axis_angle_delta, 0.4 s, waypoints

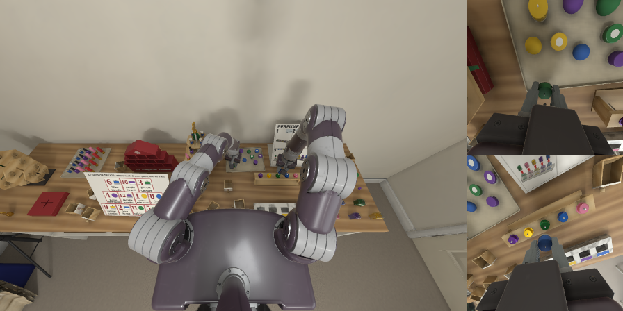R 429 -275 166, 1 0 -100, -25 -97 0, 28. L 526 0 60, 0 -1 -100, -27 -96 1, 27. Base. Head 0 57. Camera 16 -1 961, 54 0 -84, 0 -100 0

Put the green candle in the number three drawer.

right position: -5.6 -1.5 2.4; rotation: -0.39 0.89 -0.22 0.3; gripper: 0.0
left position: -1.9 1.9 9.7; rotation: -0.15 0.13 -0.98 11.4; gripper: 0.0
base: 0.0 0.0 0.0
